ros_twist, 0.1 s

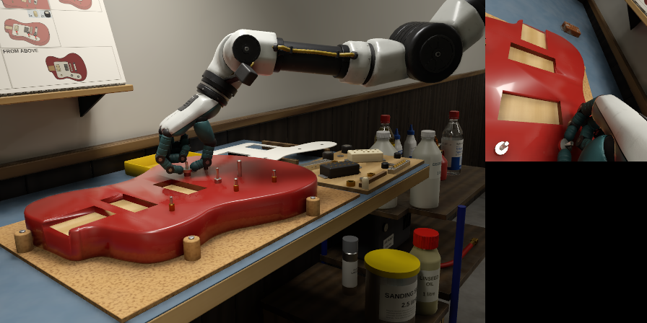R 668 -288 52, 0 0 -100, 100 10 0, 3, tips 17 34 106, 19 60 108, 6 44 76, -9 41 67, -21 40 60. Base. Camera 736 479 258, -21 -95 -24, -97 22 -4

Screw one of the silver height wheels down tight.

twist: {linear: {x: 0.000, y: 0.000, z: 0.000}, angular: {x: 0.00, y: 0.00, z: 0.00}}
gripper: {position: 0.007}
thumb: {thumb_x: -0.001, thumb_y: -0.013, thumb_z: -0.001}
index: {index_x: -0.014, index_y: 0.030, index_z: 0.000}
middle: {middle_x: 0.000, middle_y: 0.000, middle_z: 0.000}
ring: {ring_x: 0.000, ring_y: 0.000, ring_z: 0.000}
little: {little_x: 0.000, little_y: 0.000, little_z: 0.000}
cmd_vel: {linear: {x: 0.000, y: 0.000}, angular: {z: 0.00}}
